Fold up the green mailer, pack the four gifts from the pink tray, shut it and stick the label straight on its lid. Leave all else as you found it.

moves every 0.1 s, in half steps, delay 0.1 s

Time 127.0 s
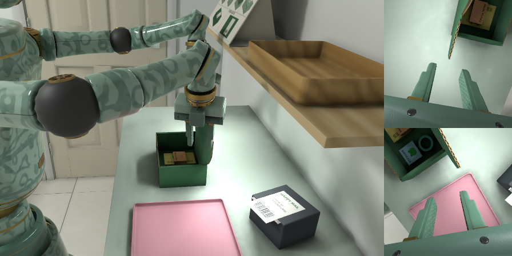C526 R507594427504598520598500482036e453545365 L505591516502598479401500488036e438557550

R531486519500464500500
R531488525500466500500
R519492518500478500500
hold
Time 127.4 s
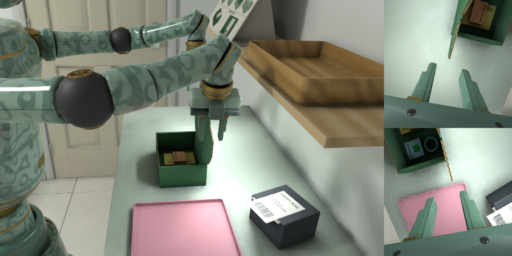C526 R514591430497598521600501510036e458546376 L505591516502598479401500488036e438557550

hold
hold
R496510527 L498510473
R495522554 L498522448
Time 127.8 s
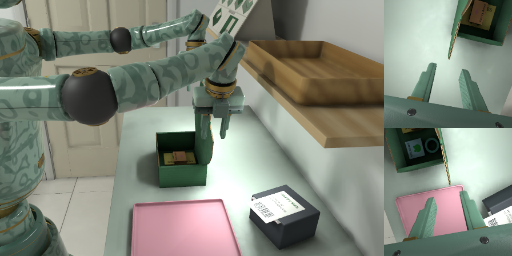C526 R515591431497598521599501513036e458546378 L505591516502598479401500488036e438557550

R494526558 L496526441
R492522551 L496522446
R493512530500500497500 L497512469
L498502490
